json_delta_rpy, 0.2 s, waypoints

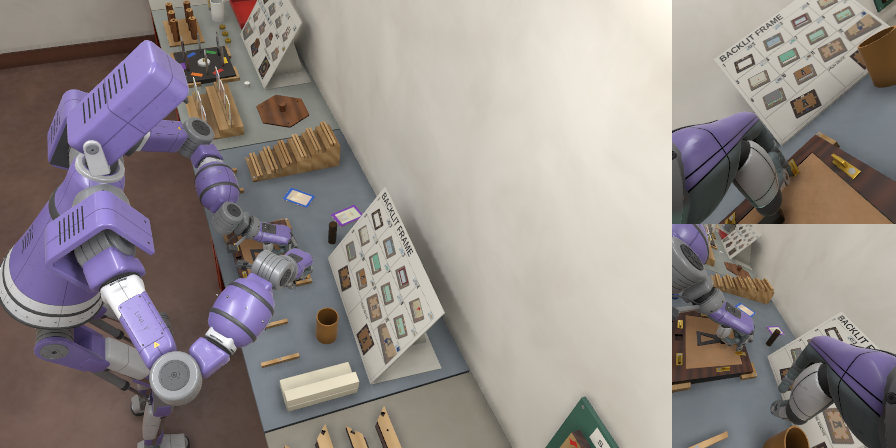R 460 -216 183, 7 7 -100, 70 71 9, 5, tips 15 32 125, 16 61 125, 6 43 74, -10 40 66. L 494 -22 37, 30 -7 -95, -92 23 -31, 0, tips 21 -44 80, 17 -48 124, 6 -43 75, -10 -40 66. Base. Camera 218 -1109 1388, 24 64 -73, 95 -31 4

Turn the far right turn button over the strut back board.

{"right": {"position": {"x": -0.2, "y": -0.5, "z": 0.0}, "thumb": {"thumb_x": -0.3, "thumb_y": -0.5, "thumb_z": -0.8}, "index": {"index_x": -0.1, "index_y": -0.1, "index_z": 0.0}, "middle": {"middle_x": -0.1, "middle_y": 0.1, "middle_z": 0.1}, "ring": {"ring_x": 0.0, "ring_y": 0.0, "ring_z": 0.1}}, "left": {"position": {"x": -2.0, "y": -5.1, "z": 0.0}, "rotation": {"roll": -0.2, "pitch": 0.1, "yaw": -0.3}, "thumb": {"thumb_x": 0.0, "thumb_y": -0.2, "thumb_z": 0.1}, "index": {"index_x": -0.5, "index_y": -0.2, "index_z": -0.1}, "middle": {"middle_x": -0.1, "middle_y": 0.3, "middle_z": 0.1}, "ring": {"ring_x": 0.2, "ring_y": 0.0, "ring_z": -0.2}}, "base": {"forward": 0.1, "left": -0.2, "turn_left": 0.0}}
